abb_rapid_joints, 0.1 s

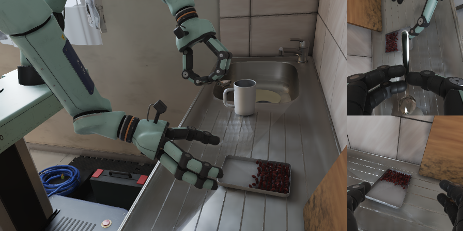R joints -3 56 1 122 162 78 -141, 745 -104 86, 92 13 -37, 18 -98 10, 136, tips 0 -80 177, 15 78 178, -15 78 178. L joints -15 34 -13 107 29 18 -42, 712 104 180, 42 -37 -83, -88 4 -47, 0, tips 0 13 159, 15 -8 160, -15 -8 160. Torso joints 541. Camera 865 -605 469, -32 82 -47, 94 31 -11
T_ROB_R: MoveAbsJ [-3.0,56.5,1.4,121.6,161.9,78.1,-141.5], vmax, fine, tool0;
T_ROB_R: g_MoveTo 136.1;
T_ROB_R: Set_thumb [0.0,-80.2,176.9];
T_ROB_R: Set_index [15.2,78.4,178.3];
T_ROB_R: Set_middle [-15.2,78.3,178.3];
T_ROB_L: MoveAbsJ [-14.9,33.6,-13.1,107.1,28.9,18.2,-41.9], vmax, fine, tool0;
T_ROB_L: g_MoveTo 0.0;
T_ROB_L: Set_thumb [0.0,13.3,158.7];
T_ROB_L: Set_index [15.2,-8.3,160.3];
T_ROB_L: Set_middle [-15.2,-7.8,159.8];
Set_torso [541.0];

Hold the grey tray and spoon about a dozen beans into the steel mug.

T_ROB_R: MoveAbsJ [-4.2,57.2,0.5,120.9,162.3,78.1,-140.7], vmax, fine, tool0;
T_ROB_R: g_MoveTo 135.7;
T_ROB_R: Set_index [15.2,78.1,178.3];
T_ROB_R: Set_middle [-15.2,78.1,178.4];
T_ROB_L: g_MoveTo 0.5;
T_ROB_L: Set_thumb [0.0,11.5,157.9];
T_ROB_L: Set_index [15.2,-7.5,160.4];
T_ROB_L: Set_middle [-15.2,-4.7,157.6];
